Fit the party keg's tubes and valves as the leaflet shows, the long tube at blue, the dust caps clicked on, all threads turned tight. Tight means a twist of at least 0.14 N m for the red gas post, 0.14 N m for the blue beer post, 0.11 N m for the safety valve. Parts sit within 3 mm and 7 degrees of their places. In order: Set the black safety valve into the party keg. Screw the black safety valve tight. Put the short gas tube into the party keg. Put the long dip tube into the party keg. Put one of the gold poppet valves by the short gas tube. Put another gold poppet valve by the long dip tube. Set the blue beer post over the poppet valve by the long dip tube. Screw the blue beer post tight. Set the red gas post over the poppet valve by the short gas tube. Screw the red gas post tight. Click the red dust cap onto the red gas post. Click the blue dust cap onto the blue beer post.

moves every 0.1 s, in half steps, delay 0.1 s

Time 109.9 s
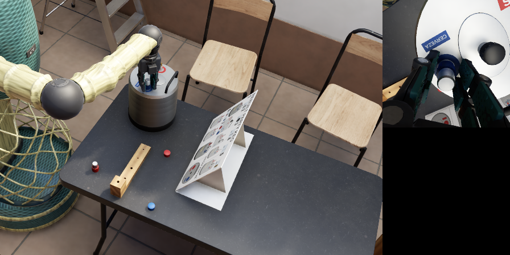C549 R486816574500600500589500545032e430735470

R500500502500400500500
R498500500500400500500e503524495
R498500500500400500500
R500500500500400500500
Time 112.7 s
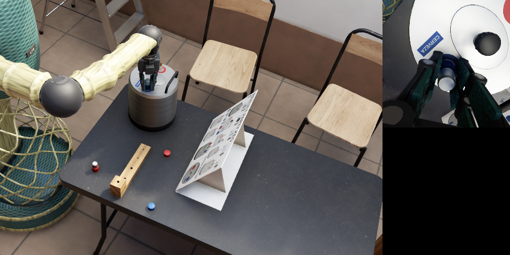C549 R486816574500600500600500504023e430732471

R500500502500600502500
R500500502500600502500
R500500502500600500500
R502500502500600500500e498478511
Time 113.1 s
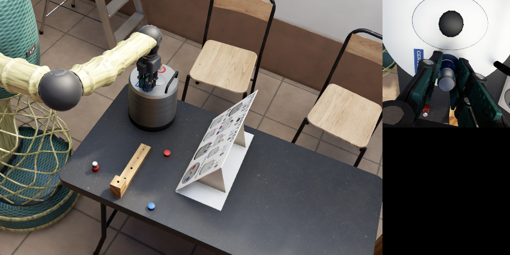C549 R486816574500600500575500434023e429727473

R502500502500600500500
R502500502500600500500
R502500502498602500500
R502500500498604500500
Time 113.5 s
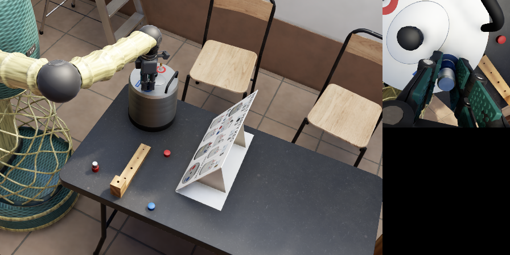C549 R486816574500600500508500400023e429721476

R502500500500604500500e495470515
R502500500498604500500
R502500500498604500500
R502500500498604500500
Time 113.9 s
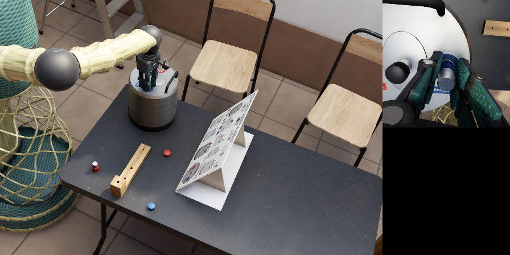C549 R486816574500600501433500426023e427713479

R502500500498604500500e496464528
R500500498498596500500
R500500498498582500500
R500500498498556500500
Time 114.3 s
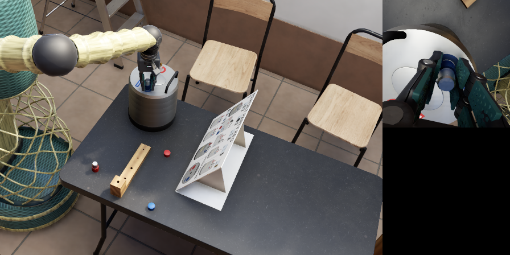C549 R486816574501600501400501494023e426705485

hold
R500500498498504502500
hold
R500500500500500500500
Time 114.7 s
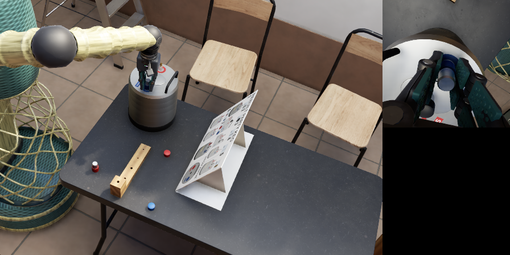C549 R486816574500600501402500519023e425702487

hold
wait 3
R500500500500500500510
hold
hold
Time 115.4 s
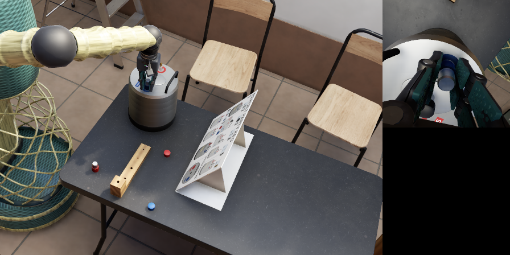C549 R486816574500600501402500519023e425702487

hold
R500500500500484500500
R500500500498456500500
R500500498500428500500
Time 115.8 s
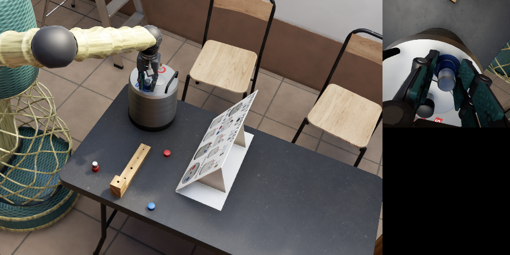C549 R486816574500600500401500514033e426702487

R500500500500408500500
R500500500500400500500
R498500502500398500500
R500500502500396500500
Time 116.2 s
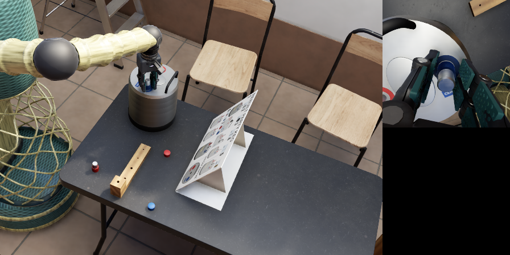C549 R486816574500600500413500451033e427709482

R500500500500396500500e507544476
R500500500500396500500
R500502500500394500500
R500500500500398500500
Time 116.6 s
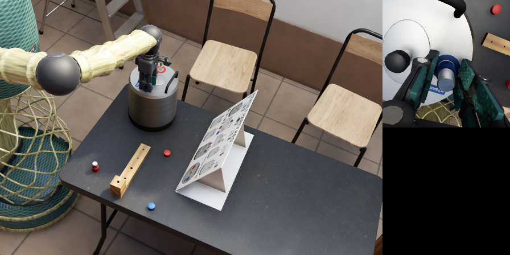C549 R486816574500600500475500403033e428718477

R500500500500400500500
R498500500500400502500
R500500502500402502500
R500500502502402500500
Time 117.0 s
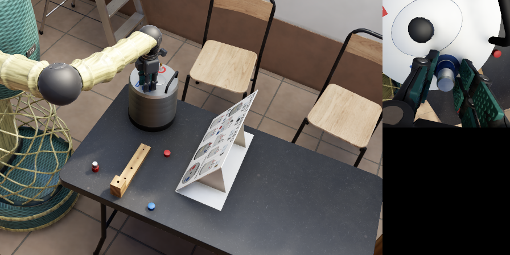C549 R486816574500600500551500414033e429724474

R498500502502402500500e504532489
R500500500500400500500
R500500500500400500500
R500500500500402500500
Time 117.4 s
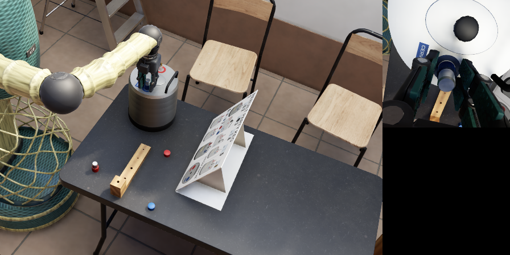C549 R486816574500600500596500474033e430730472

R500500500500400500500
R500500500500402500500e503526493
R500500500500402500500
R500500502500402500500
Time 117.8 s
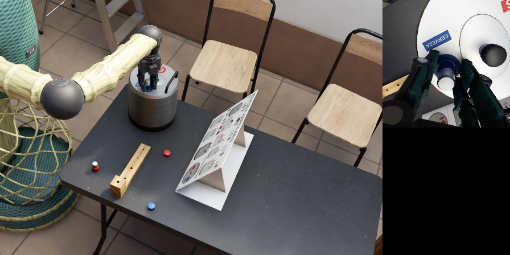C549 R486816574500600500588500548033e430735470

R498500502500400500500
R498500502500400500500
R500500500500400500500e500522492
R500500500500402500500
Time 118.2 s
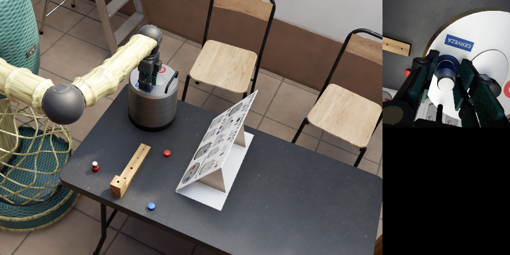C549 R486816574500600500530500595033e431739470

R500500500500408500500
R500498502500418500500
R500500502500444500500
R500502500500476500500
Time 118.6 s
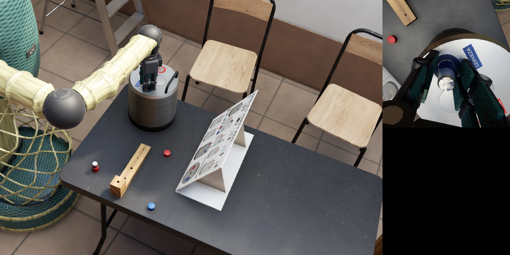C549 R486816574500600500462500592033e431742469

hold
R500500500500500500467
hold
hold
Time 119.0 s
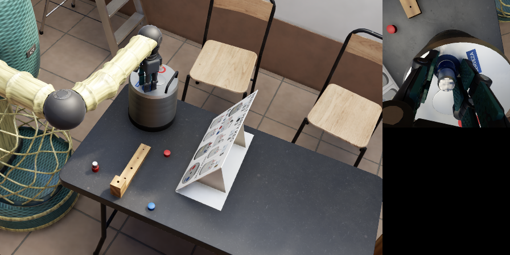C549 R486816574500600500452500588033e431743469

R500500500
hold
R500500500500520500500
R500500500500548500500e500498500
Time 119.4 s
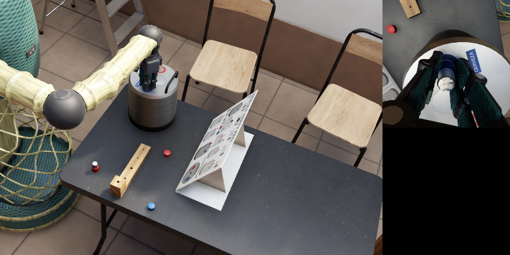C549 R486816574500600500452500588023e431743469

R500500500500572500500
R500500500500590500500
R500500500500598500500
R500500500500598500500e498488502
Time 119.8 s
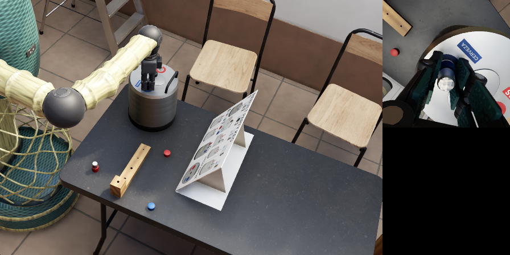C549 R486816574500600500502500600023e431741469

R500500500500600500500
R500500500500600500500
R500500500498598500500
R500500502500600500500
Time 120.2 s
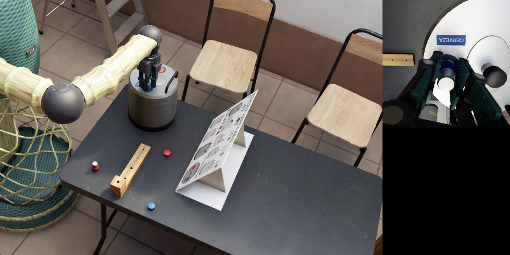C549 R486816574500600500570500571023e430737470

R500500502500598500500e499484506
R500500502498598500500
R500500502500600500500
R500500502500600500500
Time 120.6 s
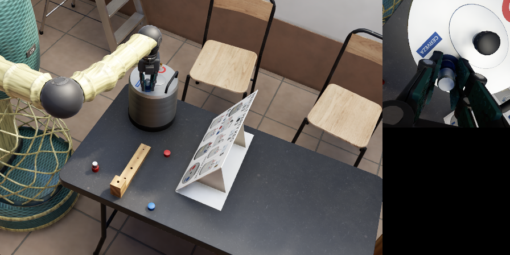C549 R486816574500600500600500502023e430732471

R500500502500600500500e500482508
R500500502500600500500
R500500502500600500500
R500500502500598500500
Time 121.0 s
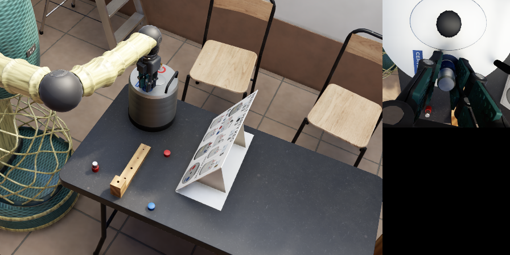C549 R486816574500600500573500432023e429727473

R500500502500598500500
R500500502500600500500
R502500502500600500500e497476513
R502500500500600500500
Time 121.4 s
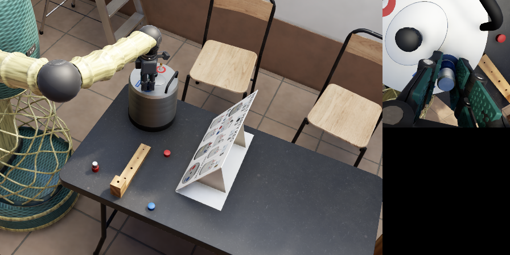C549 R486816574500600500505500400023e429720476

R502500500500600500500
R502500500500598500500
R502500500500598500500
R502500500500600500500e496468519
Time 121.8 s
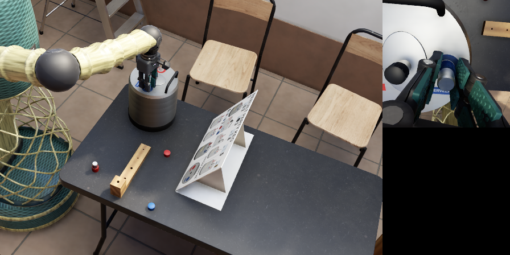C549 R486816574500600500434500425023e428714479

R502500500500592500500
R502502500498578500500
R500500500498554500500
R500500500500524500500
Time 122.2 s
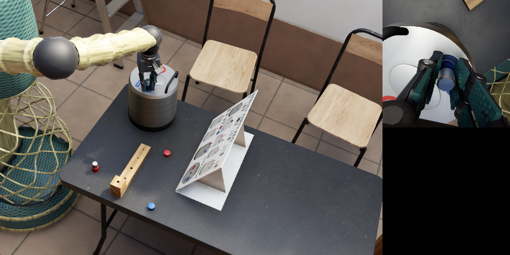C549 R486816574500600500401500483023e427707484

hold
hold
R500500498500502500512
hold
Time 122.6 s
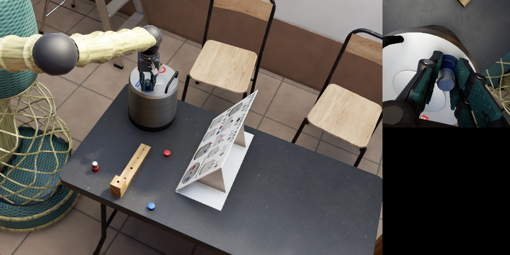C549 R486816574500600500400500493022e426706485

hold
hold
R500500502
hold
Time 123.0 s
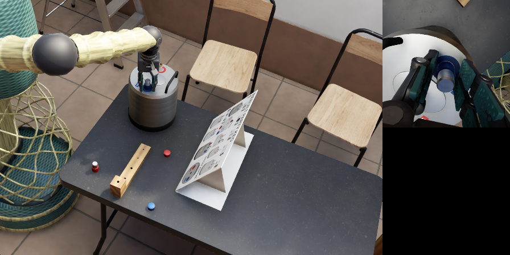C549 R486816574500600500400500494035e426706484

hold
R500494500
R500470500
R500440500
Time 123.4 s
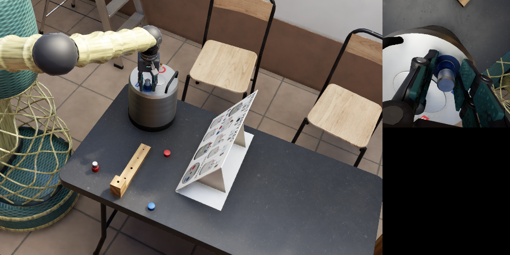C549 R486816574500600500400500494035e426705484

R494420493500496500500
R484418481500492500500
R468438456500486502500e452482451
R453464437500476502512e446498432
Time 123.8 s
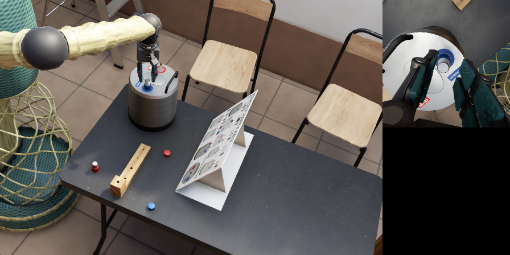C549 R485800572501600500400501491035e419698481

R449490427500470500500e447510426
R450506429498466500500e450518429
R450518433498464502500
R451524435500464502500
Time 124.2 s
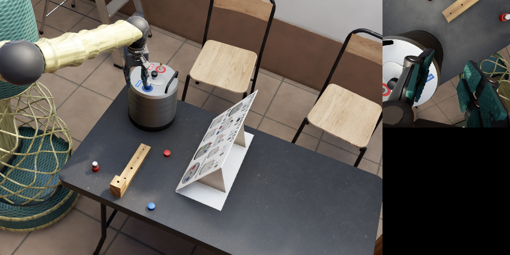C549 R474796557501600500405501470047e407699465

R453530437500466500500
R453536437498466500500
R454540440498464502500
R456544442500464502500
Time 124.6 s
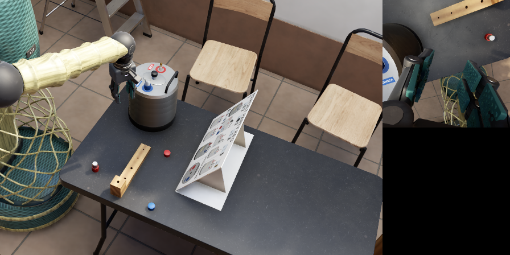C549 R464803542501600500416501446047e396706451

R459546444500466500500
R459548445500466500500e456544450
R460554447498466500500e459548452
R463556451498466500500
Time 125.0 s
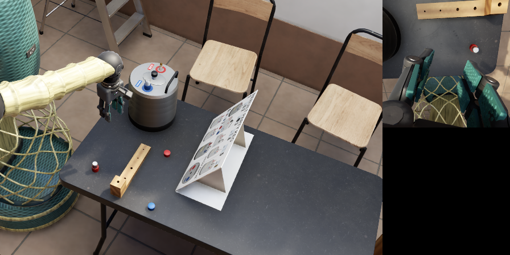C549 R454813529500600501434501425047e386715439

R465560452500464500500
R468566456500466500500
R470572457500468500500
R471582461500470500500
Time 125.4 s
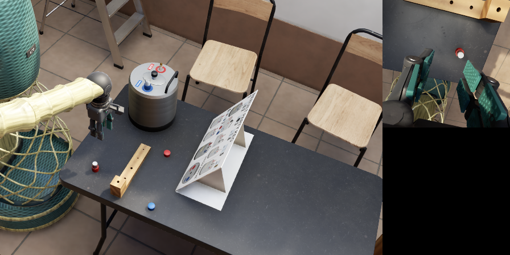C549 R447827518500600500456501410047e378725430

R475588469498480500500
R480590476498490500500e501550485
R491578486500496500500
R494562493
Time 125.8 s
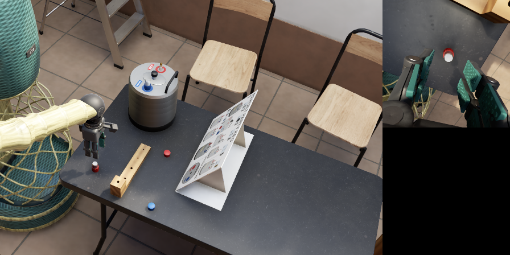C549 R441846511500600500472500404047e375735426

R498532498
R498508502
hold
hold
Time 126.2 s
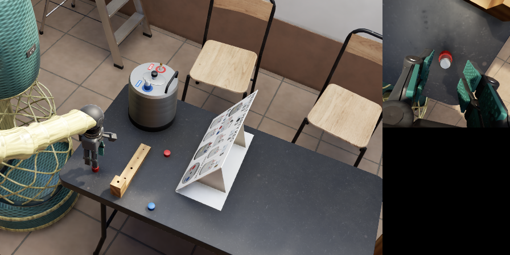C549 R440855510500600500472500404047e377739426

R498520500
R497540503
R498554502
R500556500
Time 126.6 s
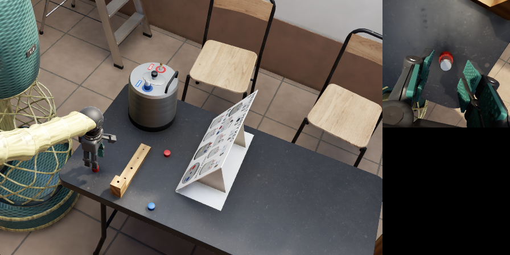C549 R440859510500600500472500404047e379741426

R500550500
R500538500
R498522502
hold
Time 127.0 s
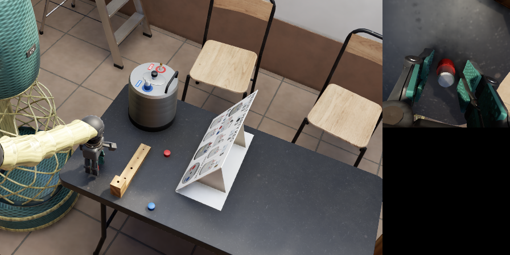C549 R440870510500600500472500404047e383747427

hold
R500498500500500500460
R500498500500500500460
R500500500500500500460
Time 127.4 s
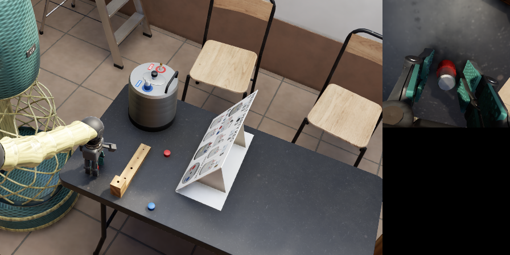C549 R440871510500600500472500404045e384747427

R500500502500500500472
hold
hold
R500500500
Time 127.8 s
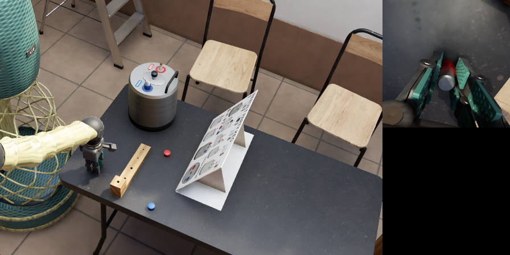C549 R440871510500600500472500404022e384747427

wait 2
R500468502e489488498
R503434503500498500500e479470497
R506412511500490500500e479454498
R511404520498484500500e494448510
